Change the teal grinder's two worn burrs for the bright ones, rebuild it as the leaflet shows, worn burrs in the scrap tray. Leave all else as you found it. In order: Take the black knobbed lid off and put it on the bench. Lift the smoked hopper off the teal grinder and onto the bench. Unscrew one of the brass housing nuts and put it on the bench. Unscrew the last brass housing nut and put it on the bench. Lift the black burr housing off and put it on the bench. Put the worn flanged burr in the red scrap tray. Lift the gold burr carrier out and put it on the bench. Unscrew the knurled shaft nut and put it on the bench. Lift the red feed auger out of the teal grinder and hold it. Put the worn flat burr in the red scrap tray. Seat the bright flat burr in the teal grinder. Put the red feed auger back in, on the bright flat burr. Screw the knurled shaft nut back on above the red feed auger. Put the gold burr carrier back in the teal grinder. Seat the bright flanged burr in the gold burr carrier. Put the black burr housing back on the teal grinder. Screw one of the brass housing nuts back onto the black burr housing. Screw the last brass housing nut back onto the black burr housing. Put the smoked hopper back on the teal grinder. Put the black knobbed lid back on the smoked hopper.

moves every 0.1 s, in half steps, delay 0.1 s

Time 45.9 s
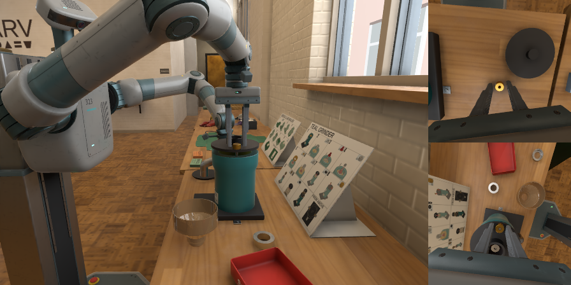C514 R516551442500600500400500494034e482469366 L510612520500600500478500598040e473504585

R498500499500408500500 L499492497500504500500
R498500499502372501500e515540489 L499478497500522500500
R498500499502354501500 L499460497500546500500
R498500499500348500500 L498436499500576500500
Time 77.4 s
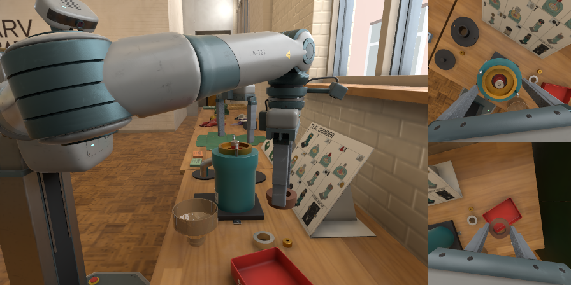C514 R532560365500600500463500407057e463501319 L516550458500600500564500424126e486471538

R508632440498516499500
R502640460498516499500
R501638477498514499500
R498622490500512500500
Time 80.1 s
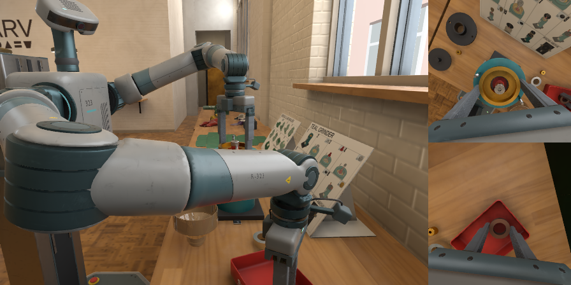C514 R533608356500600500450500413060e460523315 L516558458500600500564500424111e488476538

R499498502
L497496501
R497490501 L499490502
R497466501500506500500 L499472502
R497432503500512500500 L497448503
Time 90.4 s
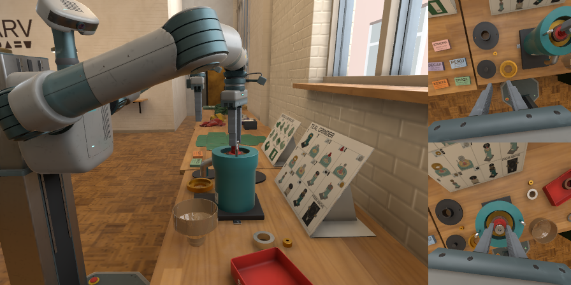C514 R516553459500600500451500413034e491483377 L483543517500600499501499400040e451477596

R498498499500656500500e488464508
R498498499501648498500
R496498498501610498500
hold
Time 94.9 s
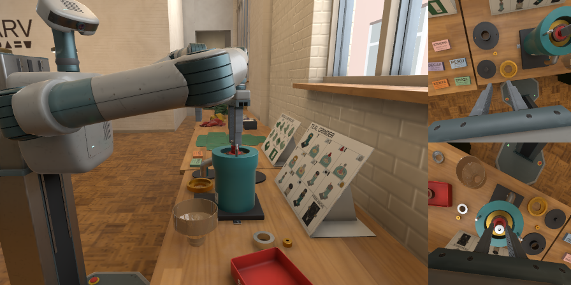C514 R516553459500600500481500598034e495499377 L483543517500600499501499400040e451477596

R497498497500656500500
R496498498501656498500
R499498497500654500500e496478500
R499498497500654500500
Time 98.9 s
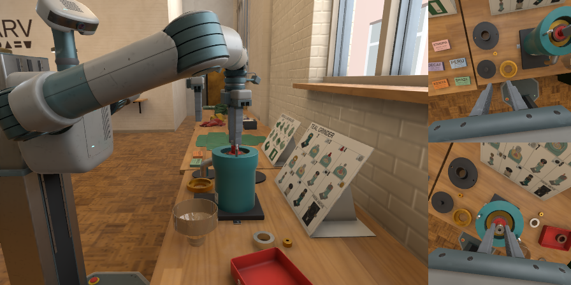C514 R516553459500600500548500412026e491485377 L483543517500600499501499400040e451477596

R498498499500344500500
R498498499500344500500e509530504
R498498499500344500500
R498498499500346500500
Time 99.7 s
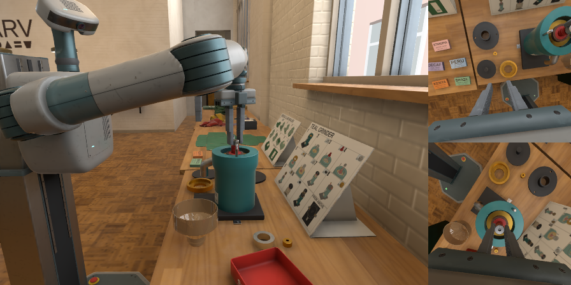C514 R516553459500600500583500556026e494494377 L483543517500600499501499400040e451477596

R498498499500346500500
R498498499500346500500
R498498499500346500500e505522504
R498498499500344500500
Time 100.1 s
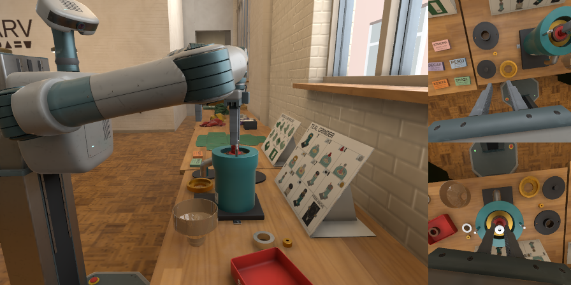C514 R516553459500600500515500599026e495498377 L483543517500600499501499400040e451477596

R498498499500344500500
R498498499500344500500e504518506
R498498499500360500500
R498498499500436500500
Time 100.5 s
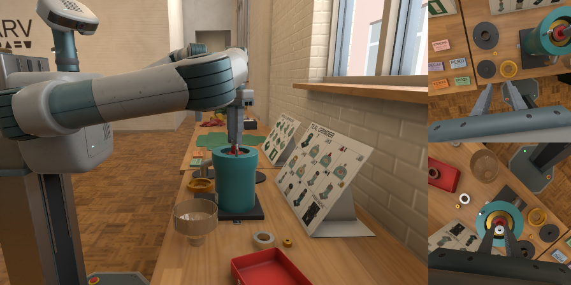C514 R516553458500600500437500577026e495501378 L483543517500600499501499400040e451477596

R498498499500526500510
R498498499500600500508e498488499
R498498499500636500500
R499498497500650500500
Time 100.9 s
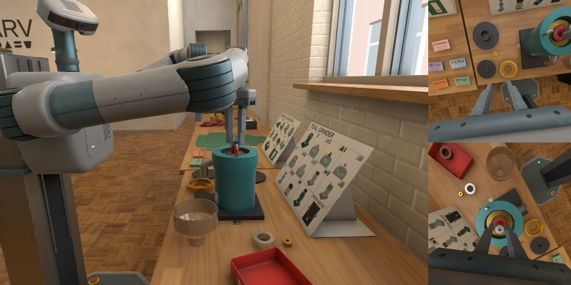C514 R516553459500600500429500570034e495502378 L483543517500600499501499400040e451477596

R497498497500652500500e496480498
R499498497501654498500
R499498497499654497500
R497498497498656499500e496478500
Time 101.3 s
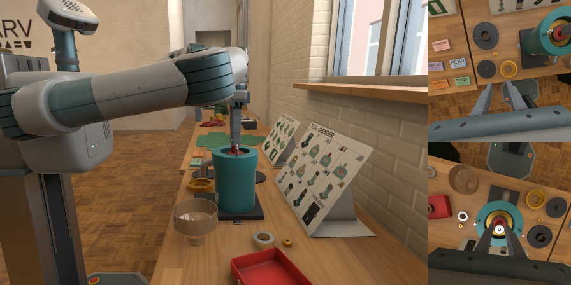C514 R516553459500600500501500600034e495498377 L483543517500600499501499400040e451477596

R496498498500656500500
R496498498500656500500
R499498497500654500500e494476499
R499498497501654498500
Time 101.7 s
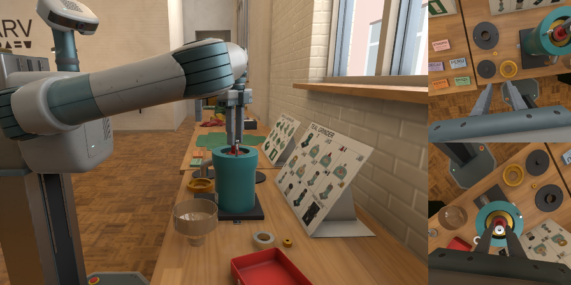C514 R516553459500600500575500566034e494495377 L483543517500600499501499400040e451477596

R499498497501654498500
R496498498501654498500e494476499
R498498499500640500500
R496498498500564500500
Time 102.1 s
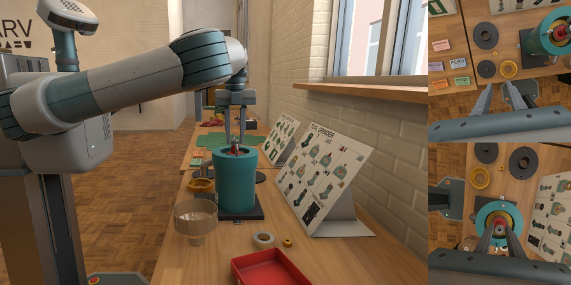C514 R516553459500600500600500490034e493491377 L483543517500600499501499400040e451477596

R498498499500474500483e502506501
R499496497502400501500
R499496497502364501500
R499496497500350500500e506526501
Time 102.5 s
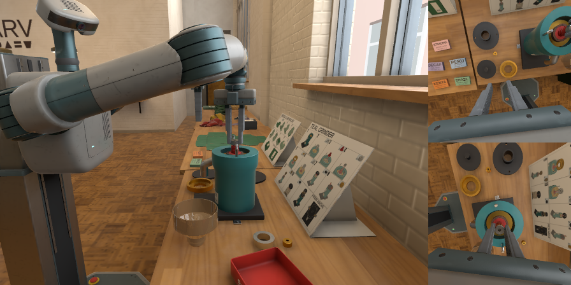C514 R516553459500600500598500479026e493490377 L483543517500600499501499400040e451477596

R499496497500348500500
R499494497500346500500
R499494497500346500500e507524505
R499494497500344500500
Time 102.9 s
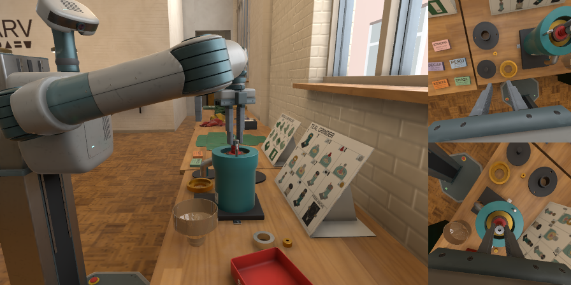C514 R516553459500600500583500556026e494494377 L483543517500600499501499400040e451477596

R499494497500344500500
R501492498500346500500e505520504
R501492498500346500500e504516506
R500492500500346500500e504516506
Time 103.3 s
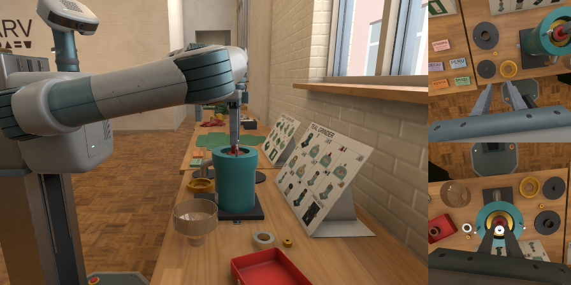C514 R516553459500600500514500599026e495498377 L483543517500600499501499400040e451477596

R500492500500344500500e504516506
R498494499500344500500e504518506
R498496499500352500500
R498496499500392500500
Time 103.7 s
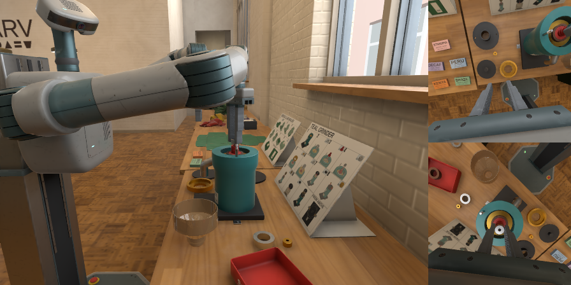C514 R516552459500600500436500577026e495500378 L483542517500600499501499400040e451477596

R498496499500436500500
hold
hold
hold
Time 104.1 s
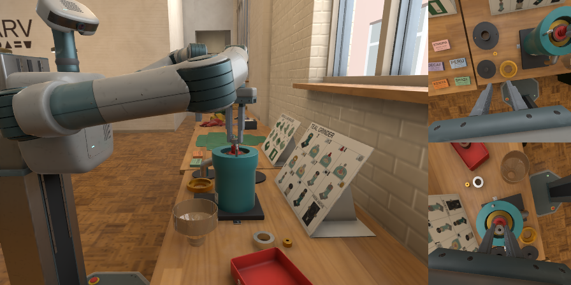C514 R516552459500600499408500540026e495502378 L483543517500600499501499400040e451477596

hold
R498480499 L512498472
R499462493503502499500 L528498445e548478449
R494446467503508499500e489466474 L548498409e575468417
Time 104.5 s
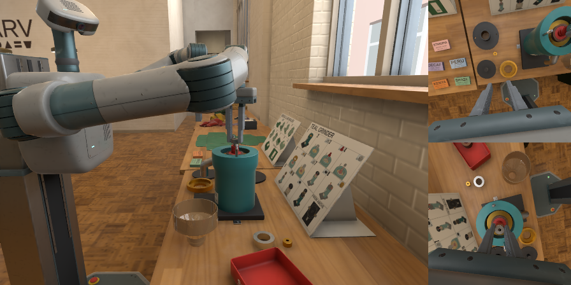C514 R516551459500600499408500539026e495502379 L483543517500600499501499400040e452477596

R492442431501518498500e477444438 L561498387e589466394
R487454392500530500500e465448404 L568498372e592470381
R485470367500542500500e457464382 L571498365
R482486353501548503500e453488371 L572498363
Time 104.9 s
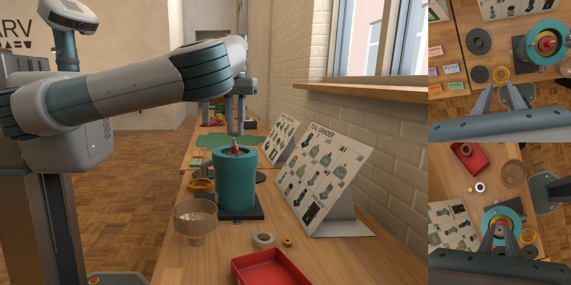C514 R516544451501600500411501546026e493495371 L492543502499600500501500400040e464472581

R481496351499548502500e449506369 L572498363
R481516352499550502500e445520370 L571498365
R482538360499550502500e444532378 L571500365
R484568376500548500500e445544389 L570508367
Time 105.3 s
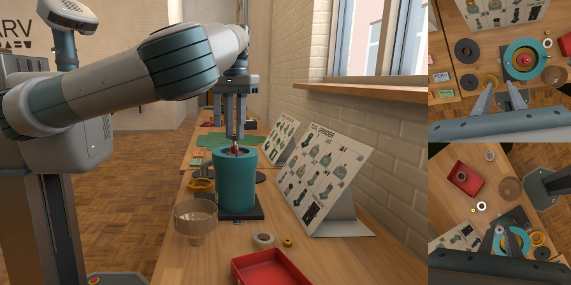C514 R514543428500600500426500567026e485494350 L503542481499600500501500400040e476469561

R487596394500548500500 L567518374
R488618416500554500500 L552538405
R490632437500564500500 L534550441
R493640456498568499500 L515542474
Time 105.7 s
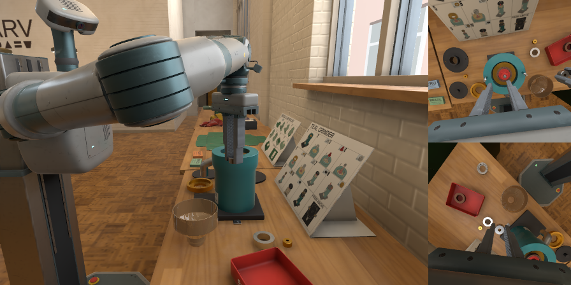C514 R512556410500600501446500584026e476502334 L514545461499600500501500400040e485471541

R494644469498568499500e484572471 L505524493499500497500
R494646478498562499500e489578480 L500508500
R494648484500558500500e490590487
R496648489500554500500e492594492
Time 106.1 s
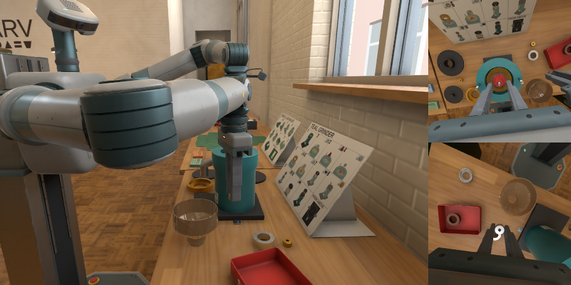C514 R511578404500600500479500598026e473513328 L516550458500600500501500400040e487474538

R496642494501550498500e494590499
R496622498501540498500e495574502
R497594501501530498500e497552503
R497558501501518498500e498532504
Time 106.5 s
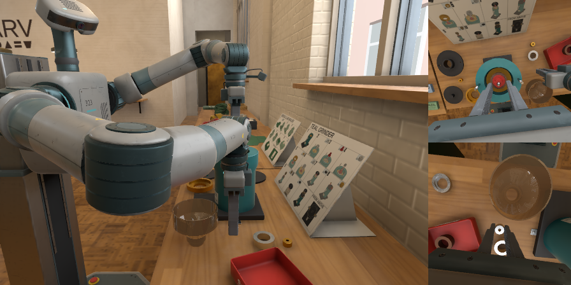C514 R511601402500600500507500600026e472527327 L516551458500600500500500400040e487474537

hold
R497510501500504500500
hold
hold
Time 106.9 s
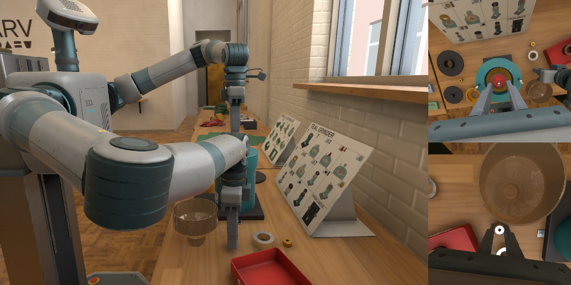C514 R511608402500600500515500599026e471531327 L516550458500600500500500400040e487474538

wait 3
R498496504 L497498503
R499496506 L498498506
hold
hold
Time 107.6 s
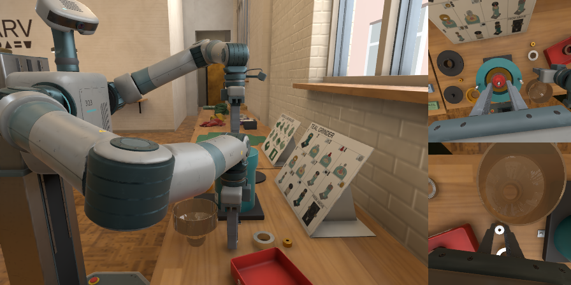C514 R511608402500600500515500599026e472531327 L516550458500600500500500400040e487474538

hold
hold
R497512501 L497518503
R497522501 L497536503
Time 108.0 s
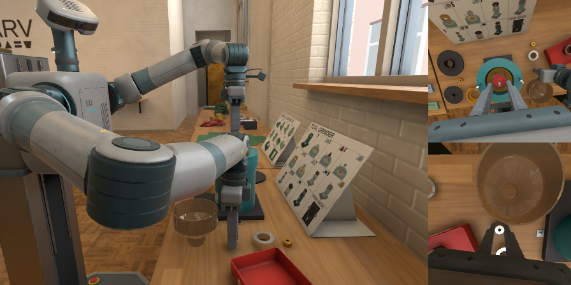C514 R511608403500600500515500599026e472531328 L516550458500600500500500400040e487474538

R497524501 L497550503
R500514500498500499516 L499550502
L499536502
R497496501 L497520501500500500475
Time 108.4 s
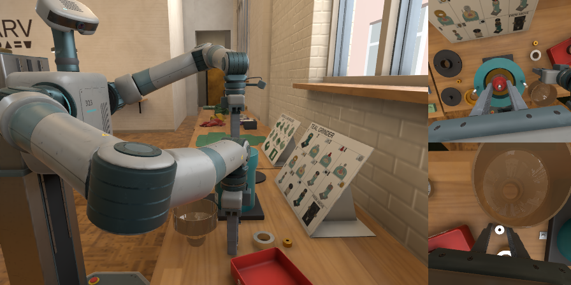C514 R511612403500600500515500599042e472532328 L516558458500600500501500400040e488477538

L497504501
R497490501500502500500
R499470502500518500500
R499442502500540500500
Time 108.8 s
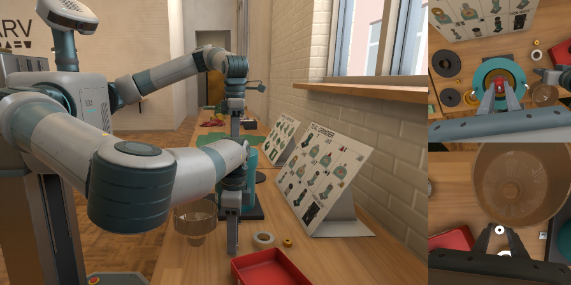C514 R511611403500600500516500599042e472532328 L516559458500600500501500400024e489479538

R499406502500566500500 L498494504
R498380504501584498500 L497488503
R498362506500600500500 L497468503
R499356508500608500500e510430507 L497448501e489472495
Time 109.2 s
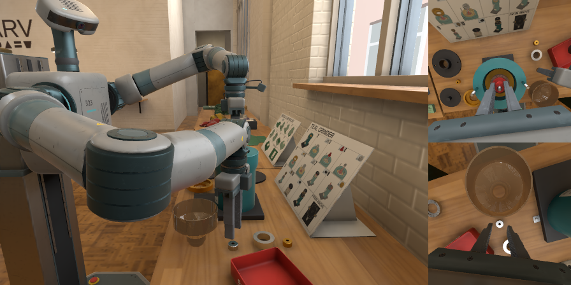C514 R511597403500600500548500588042e472528327 L516558458500600500500500400024e489479538

R498358510500616500500e512426512 L497432501e491476496
R498362514500620500500e514424517 L496424505e483464499
R498370519500622500500e515428522 L488424528e478464521
R499376522499622502500e516432524 L479426554
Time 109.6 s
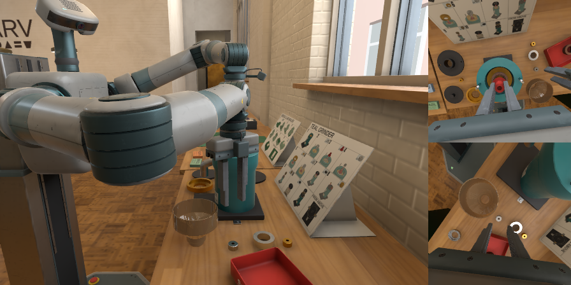C514 R511576404501600500590499544042e473516328 L516549458500600500501500400024e487474538

R500382526499618502500e516430529 L464444589
R500384535499610502500 L454464613
R502384551500602500500 L448482628
R503388569500594500523 L444492635e446506625
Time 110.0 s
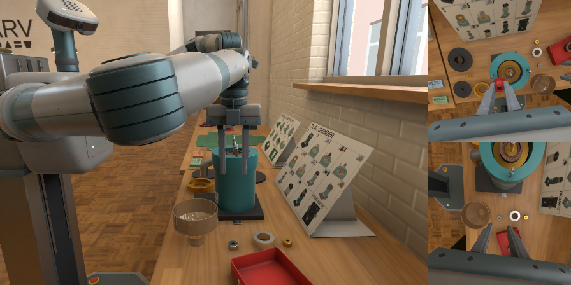C514 R511557408500600500599500483042e475505332 L511541471501600500500500400024e481469549

R506408594500594500500 L444496635e440510624
R508434614500596500500 L442498636e434514624
R509462630500598500500 L442500636e428522622
R512482640500600500500 L442500636e423528619
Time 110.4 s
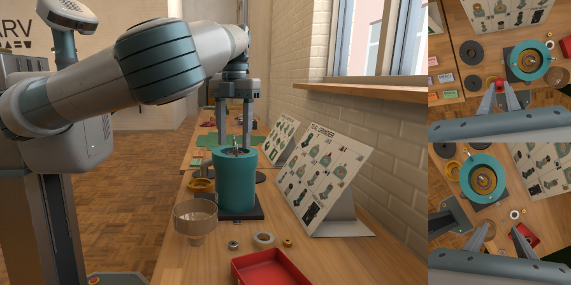C514 R513544422500600500577500437065e481494343 L503540492501600500501500400024e472470569

R513494643500604500500 L445498633e419532613
R513500643501604498500 L446498627e418534604
R510510635501598498500 L454498607e429532585
R510520619501586498500 L463498582e443526563
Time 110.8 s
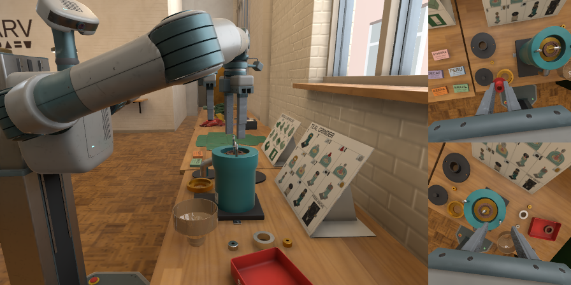C514 R515543445499600499533500406065e488488362 L495540513500600499501499400024e459474588

R506536587501560498500 L477498549
R504548552
R501540522503514499500
R499524506 L496498498
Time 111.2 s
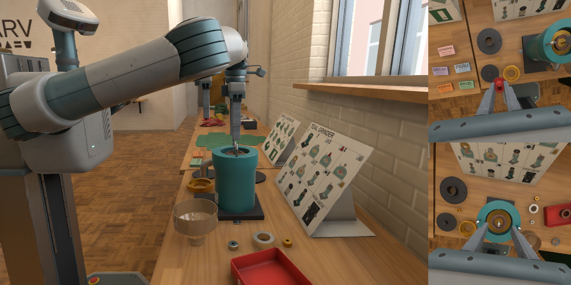C514 R516548458500600499502499400065e492487377 L491540521500600500500500400024e451477596

hold
hold
hold
hold
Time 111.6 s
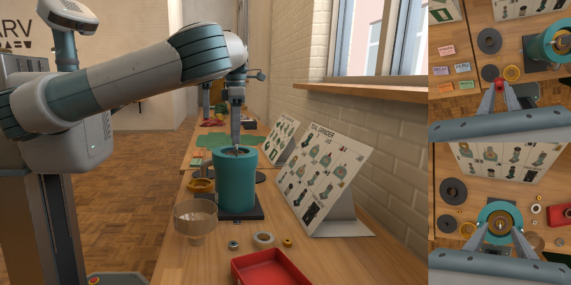C514 R516551459500600500500500400065e492489377 L491540521500600500500500400024e451477596

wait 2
R497498497
R496500494 L498496495
L499496493
hold
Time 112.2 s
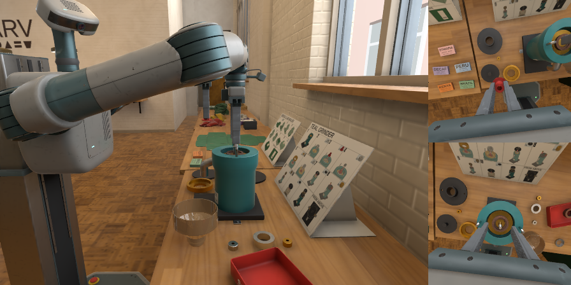C514 R516551459500600500501500400065e492489377 L491540521500600500500500400024e451477596

R500498496
hold
hold
hold
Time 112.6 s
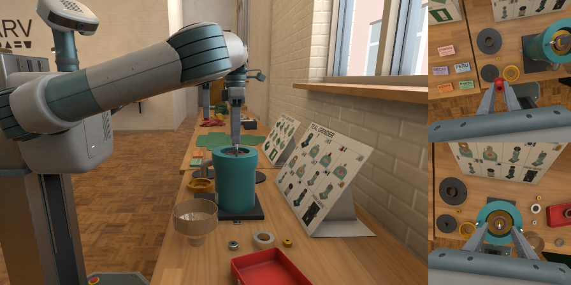C514 R516551458500600500501500400065e492489377 L491540521500600500500500400024e452477596

R496522498
R495548496
R495566496
R497568497e508534497
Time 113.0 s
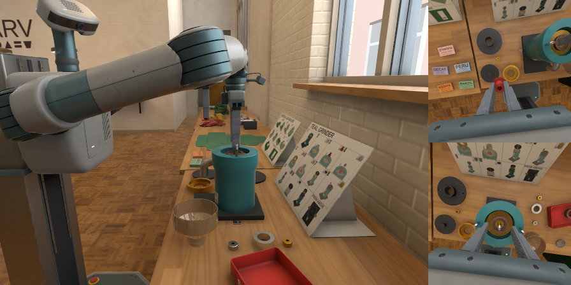C514 R516555458500600500501500400065e493490377 L491540521500600500500500400024e452477596

R496548498e506524501
R496526498500500500484
R496508498
R498500499
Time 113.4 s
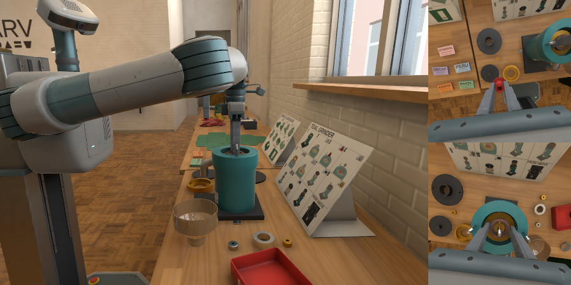C514 R516562458500600500501500400057e494495376 L491540521500600500500500400024e452477596

hold
R499498497
R499496497
R499490497
R498472499
R497446497
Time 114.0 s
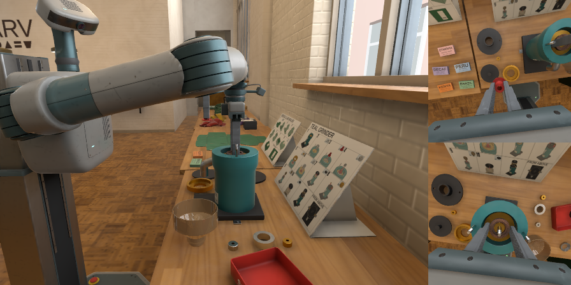C514 R516562458500600500501500400057e494495376 L491540521500600500500500400024e452477596

R498414495
R498390484501502498500
R503398447501506498500
R510424406500510500500e470462428
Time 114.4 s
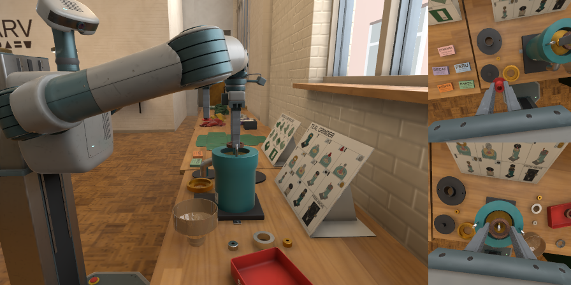C514 R516552458500600500500500400057e492489376 L491540521500600500500500400024e452477596

R514456371500514500500e465486398
R517478355500516500500e463500388
R515490348500516500500e460512385
R515496348500516500500e455514387 L498498499
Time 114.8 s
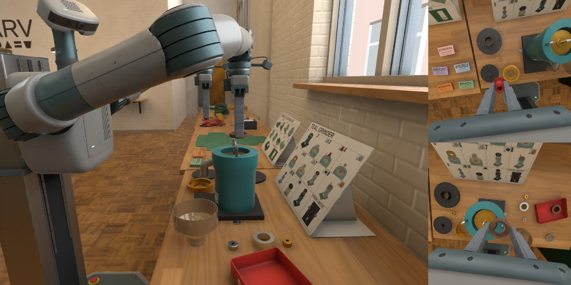C514 R518542442500600500494500400057e487485363 L491540521500600500500500400024e452477596

R515500348499516502500
R515506348499518502500
R517516348497518501500
R516528350498520499500
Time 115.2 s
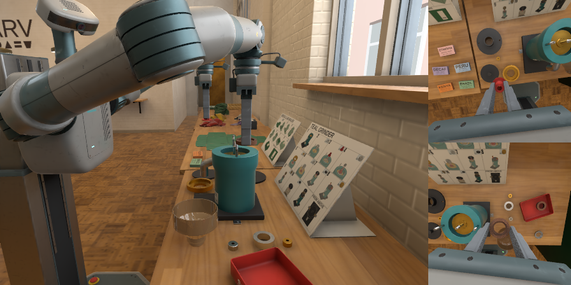C514 R521542418500600501485501401057e480488345 L491540521500600500500500400024e452477596

R516544357498520499500e446536412
R513558362498520499500
R513574373500522500500
R511590383500522500500
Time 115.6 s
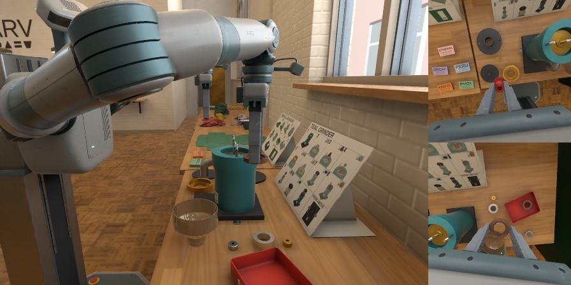C514 R524548396500600500475500403057e471493330 L491540521500600500500500400024e452477596

R510608400500522500500
R508622416498520499500
R505632437498520499500e477564466
R503640453498520499500e484564476
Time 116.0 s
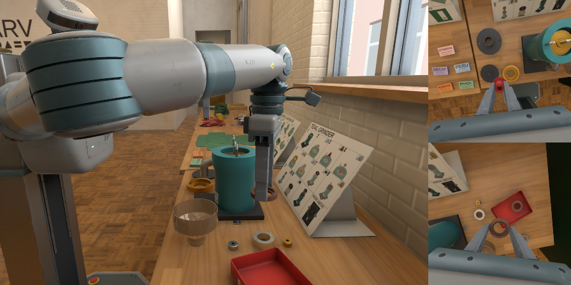C514 R526564379499600500464500407057e465503320 L491540520500600500500500400024e452477596

R502642470501518498500e491558485
R500640480501518498500
R499620491501514498500
R497594497500510500500
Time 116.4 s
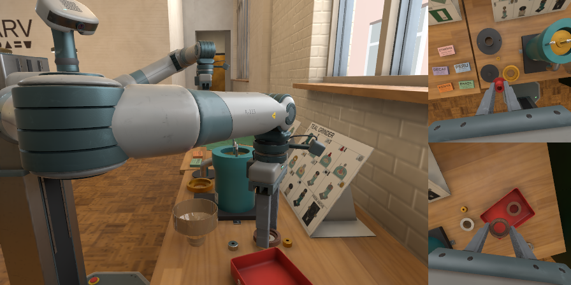C514 R527586373500600500454500411057e463512317 L491540520500600500501500400024e452477596

R496558498500506500500
hold
R497510501
hold
